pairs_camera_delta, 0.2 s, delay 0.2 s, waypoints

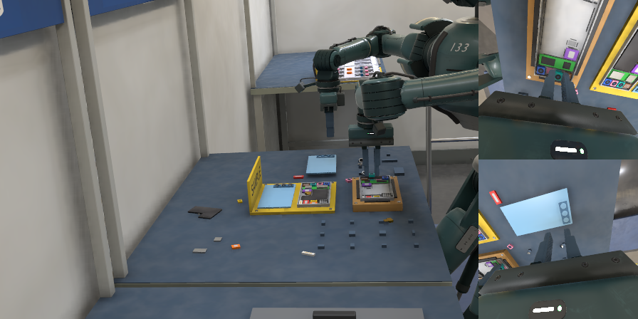R 267 -82 1934, 8 96 27, 16 -29 95, 24. L 342 30 1708, 8 96 28, -98 3 17, 14. Base. Camera 592, -9 -95 -29

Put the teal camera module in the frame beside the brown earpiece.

R: position x=+0 y=+0 z=+0 rotation rx=+0.3 ry=-0.4 rz=+0.0 | L: position x=-1 y=+5 z=+1 rotation rx=+0.0 ry=-0.1 rz=+0.0 grip=-4 | base forward=+0 left=+0 turn_left=+0.0
